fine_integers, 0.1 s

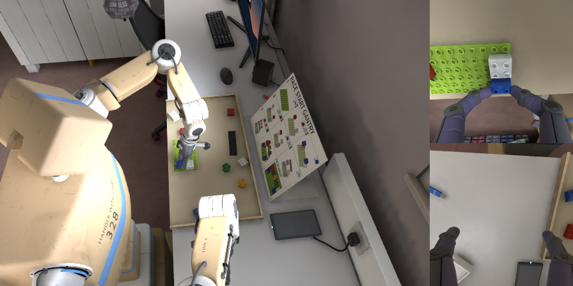R 390 -123 153, 0 0 -100, 0 100 0, 126, tips 0 -74 146, 0 74 147. L 280 291 48, -28 0 -96, -2 -100 0, 25, tips 0 20 145, 0 -21 146. Base. Camera 333 -420 1110, 7 59 -80, 99 -12 -1
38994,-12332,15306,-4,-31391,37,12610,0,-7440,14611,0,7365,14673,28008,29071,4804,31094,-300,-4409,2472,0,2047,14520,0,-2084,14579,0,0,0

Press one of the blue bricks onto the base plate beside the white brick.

39011,-12329,15297,-4,-31402,28,12610,0,-7436,14613,0,7360,14675,28102,29007,4849,31096,-292,-4403,1013,0,-646,13246,0,1762,12500,6,-5,-1
